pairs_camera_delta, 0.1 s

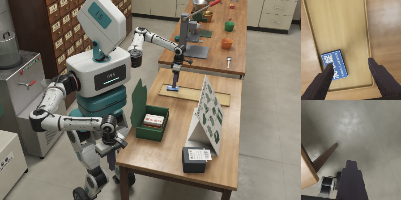R -179 314 1445, -2 82 57, -74 37 -56, 0. L 174 -117 2165, -7 81 58, -26 55 -80, 74. Base. Camera 2033, 2 -82 -58

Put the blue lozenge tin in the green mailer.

R: position x=+0 y=+0 z=-1 rotation rx=+0.1 ry=+0.0 rz=+0.1 | L: position x=+0 y=+0 z=-2 rotation rx=+0.0 ry=+0.5 rz=+0.1 | base forward=+0 left=+0 turn_left=+0.0
